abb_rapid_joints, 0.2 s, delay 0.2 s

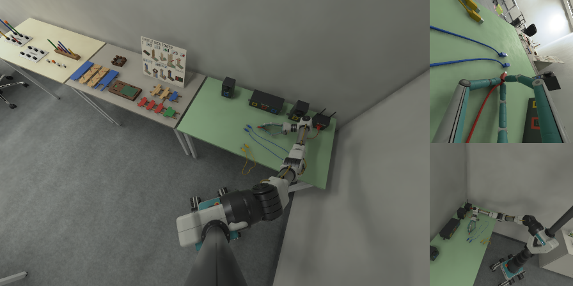R joints 20 46 19 47 97 -96 -36, 517 -539 22, 49 76 -42, 84 -30 45, 9, tips 0 -8 198, 14 8 200, -5 7 198. Torso joints 397. Base. Camera 46 -29 1098, 38 -10 -92, -28 -96 -1
MoveAbsJ [20.3,46.5,19.4,47.3,96.8,-96.4,-35.9], vmax, fine, tool0;
g_MoveTo 8.9;
Set_thumb [0.0,-8.1,198.4];
Set_index [13.7,7.5,199.7];
Set_middle [-4.9,7.4,198.3];
Set_torso [397.1];
Set_base [0.0,0.0,0.0];

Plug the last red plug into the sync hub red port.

MoveAbsJ [16.3,47.1,22.4,55.7,98.8,-96.6,-29.8], vmax, fine, tool0;
g_MoveTo 0.0;
Set_thumb [0.0,-3.8,197.0];
Set_index [13.5,7.6,199.7];
Set_middle [-0.9,1.4,196.3];
Set_base [0.1,0.1,0.0];
